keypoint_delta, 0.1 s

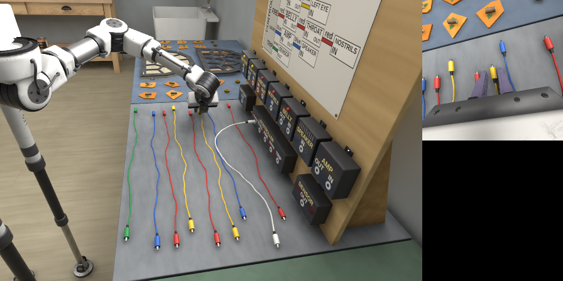R -21 550 985, -12 76 63, 98 0 18, 22. Base. Camera 574, 3 58 81, 100 -5 0

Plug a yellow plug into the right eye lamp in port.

R500507500500500500500500500
